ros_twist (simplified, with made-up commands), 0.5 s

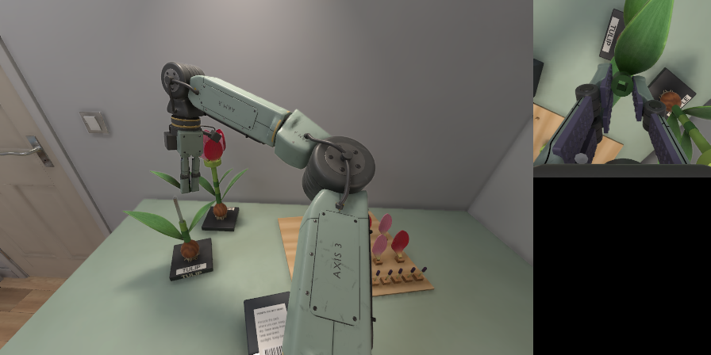R 623 331 301, -14 11 -98, 66 76 -1, 19. Base. Head 14 31. Camera 243 22 591, 83 21 -52, 24 -97 0

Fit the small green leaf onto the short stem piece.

twist: {linear: {x: -0.025, y: 0.052, z: 0.001}, angular: {x: 0.00, y: 0.00, z: 0.00}}
gripper: {position: 0.012}
cmd_vel: {linear: {x: 0.000, y: 0.000}, angular: {z: 0.000}}
head: {pan: 0.00, tilt: 0.00}
